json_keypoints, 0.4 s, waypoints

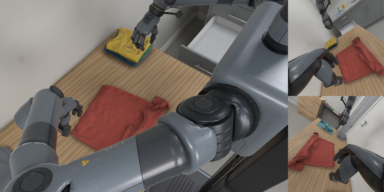R 488 -211 1085, -1 -1 -100, 26 97 -1, 40, tips 17 18 123, 26 75 125, 6 75 124, -15 75 121. L 490 246 1081, 0 0 -100, -25 97 0, 41, tips 17 -18 124, 26 -75 125, 6 -75 125, -15 -75 121. Base. Camera 79 460 1864, 28 -47 -83, -82 -57 4
{"right": {"points": [489.7, -209.6, 1205.3, 480.2, -240.0, 1085.7, 495.9, -181.9, 1084.9], "thumb": [16.9, 18.4, 123.4], "index": [26.1, 74.9, 124.7], "middle": [5.6, 75.4, 124.4], "ring": [-15.1, 75.3, 120.9]}, "left": {"points": [490.2, 246.5, 1200.6, 482.4, 275.7, 1080.6, 497.5, 216.8, 1080.7], "thumb": [17.0, -17.9, 124.0], "index": [26.1, -75.3, 124.9], "middle": [5.6, -75.0, 124.7], "ring": [-15.1, -75.2, 121.0]}, "base": [0.0, 0.0, 0.000]}

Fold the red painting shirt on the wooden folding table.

{"right": {"points": [483.8, -156.2, 1130.8, 445.8, -195.7, 1019.4, 486.4, -148.1, 1006.9], "thumb": [16.9, 16.4, 123.4], "index": [26.1, 76.8, 124.7], "middle": [5.6, 77.3, 124.4], "ring": [-15.1, 77.2, 120.8]}, "left": {"points": [478.0, 191.4, 1126.4, 443.4, 231.4, 1014.1, 480.7, 181.2, 1002.7], "thumb": [17.0, -16.9, 123.9], "index": [26.1, -77.3, 124.9], "middle": [5.6, -77.0, 124.7], "ring": [-15.1, -77.2, 121.0]}}
